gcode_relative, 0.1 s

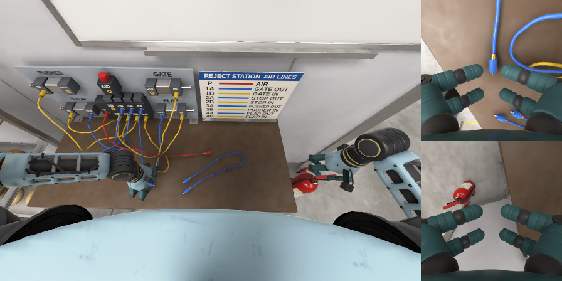R 288 -386 131, 0 0 -100, 29 96 0, 20, tips 19 -18 109, 19 18 109, -19 18 109, -19 -18 109. L 256 253 36, 0 0 -100, 96 -28 0, 20, tips 19 18 109, 19 -18 109, -19 -18 109, -19 18 109. Base. Head 1 62. Camera 116 1 675, 47 1 -88, 2 -100 0

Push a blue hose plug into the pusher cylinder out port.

T1 G91 G1 X0.0 Y0.0 Z0.0 A0.0 B0.0 C0.0 S20.4
T2 G91 G1 X2.6 Y6.7 Z-10.9 A0.0 B0.0 C-0.2 S19.9
